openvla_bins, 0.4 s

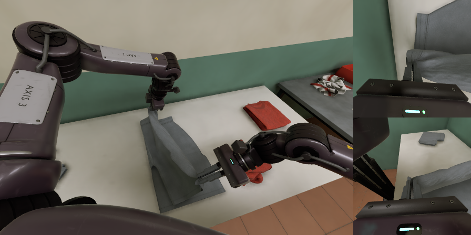R 79 188 416, -81 52 26, -26 -73 63, 6. L -126 -50 683, -35 41 84, 25 91 -34, 3. Base. Head 14 49. Camera 644, 0 -66 -75

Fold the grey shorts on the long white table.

106 133 123 128 128 128 15 107 133 123 128 128 128 3 141 109 128 128 128
